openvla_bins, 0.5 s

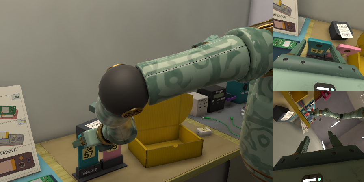R 206 -117 1219, -64 41 -65, 65 -17 -74, 64. L -153 160 983, -54 30 79, 79 -14 59, 82. Base. Camera 577, 4 -95 -30

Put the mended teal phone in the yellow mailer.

126 133 143 75 175 125 149 126 151 136 128 128 128 190 128 128 128
